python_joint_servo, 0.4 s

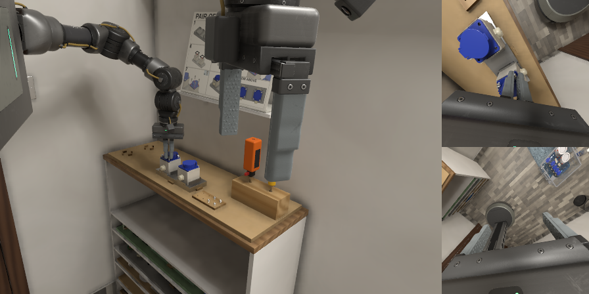R joints -28 136 36 114 -71 35 145, 441 -395 467, 0 0 -100, 0 -100 0, 110. L joints 87 52 -117 91 -61 -2 21, 500 430 116, 0 0 -100, -95 31 0, 8. Torso joints 916. Base. Camera 316 -661 570, 32 88 -35, 95 -32 5
right.servo_j([-0.480, 2.367, 0.635, 1.990, -1.245, 0.617, 2.534])
right.gripper.move(0.110)
left.servo_j([1.520, 0.900, -2.035, 1.581, -1.064, -0.039, 0.366])
left.gripper.move(0.008)
torso.move(0.916)
base.move(0.000, 0.000, 0.000)

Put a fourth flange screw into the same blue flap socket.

left.servo_j([1.507, 0.896, -2.036, 1.571, -1.053, -0.042, 0.361])
left.gripper.move(0.000)
